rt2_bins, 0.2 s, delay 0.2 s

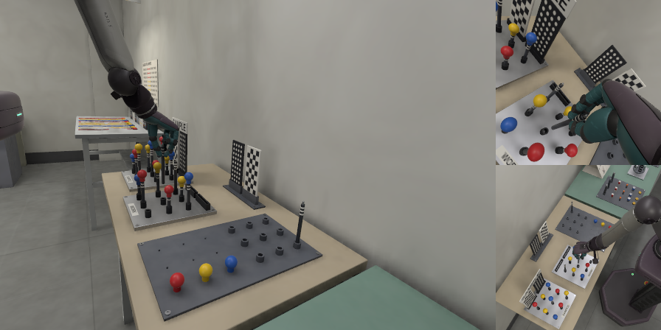R 440 251 1010, 0 0 -100, 87 49 0, 0, tips 15 38 125, 24 52 126, 6 55 126, -9 40 63, -21 39 57. Base. Camera 369 -553 1208, 40 87 -27, 91 -40 8

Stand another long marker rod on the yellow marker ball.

0 128 128 112 128 128 128 255 128 128 128 128 128 128 128 128 128 128 128 128 128 128 128 128 128 128
